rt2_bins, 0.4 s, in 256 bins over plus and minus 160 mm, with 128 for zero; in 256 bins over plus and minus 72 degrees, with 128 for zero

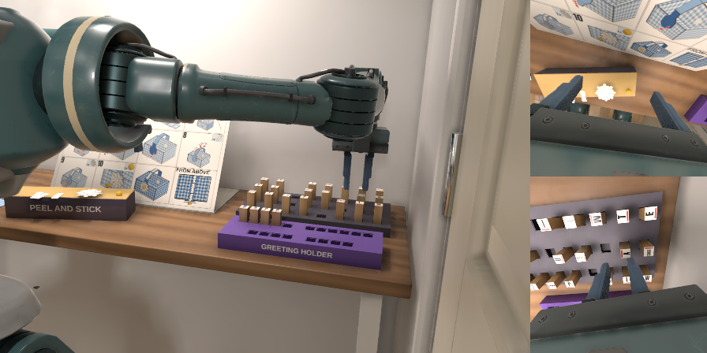R 442 -541 85, 0 1 -100, 12 -99 -1, 28. L 356 -26 148, -1 0 -100, 0 -100 0, 110. Base. Camera -530 -570 353, 94 22 -26, 23 -97 3

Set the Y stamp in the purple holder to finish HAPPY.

0 136 120 126 128 128 118 190 128 128 128 128 128 128 0 128 128 128
